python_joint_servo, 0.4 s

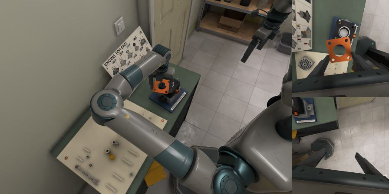R joints 159 -16 130 133 35 50 109, 354 -401 327, 0 0 -100, 0 -100 0, 128. L joints 108 24 -102 106 -74 82 25, 553 65 219, -2 0 -100, -81 -59 1, 92. Torso joints 743. Base. Camera 168 412 988, 44 -27 -86, -62 -78 -6
right.servo_j([2.775, -0.277, 2.266, 2.324, 0.608, 0.878, 1.908])
right.gripper.move(0.128)
left.servo_j([1.893, 0.421, -1.779, 1.842, -1.294, 1.430, 0.432])
left.gripper.move(0.092)
torso.move(0.743)
base.move(0.000, 0.000, 0.000)

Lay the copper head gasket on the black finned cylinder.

right.servo_j([2.776, -0.278, 2.265, 2.322, 0.606, 0.881, 1.909])
left.servo_j([1.869, 0.282, -1.745, 1.703, -1.295, 1.452, 0.110])
left.gripper.move(0.090)
